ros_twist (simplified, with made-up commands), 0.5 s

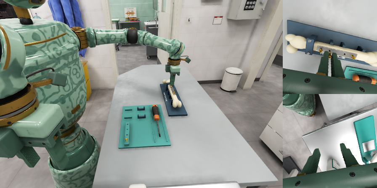R 410 -322 1101, 0 -1 -100, 98 21 0, 51. L 580 347 938, -1 0 -100, 32 -95 0, 8. Base. Camera 634 -413 1345, -26 80 -54, 95 29 -3

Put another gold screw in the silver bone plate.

right_twist: {linear: {x: 0.000, y: 0.000, z: 0.000}, angular: {x: 0.00, y: 0.00, z: 0.00}}
right_gripper: {position: 0.051}
left_twist: {linear: {x: 0.004, y: 0.003, z: -0.015}, angular: {x: 0.00, y: 0.00, z: 0.00}}
left_gripper: {position: 0.006}
cmd_vel: {linear: {x: 0.000, y: 0.000}, angular: {z: 0.000}}
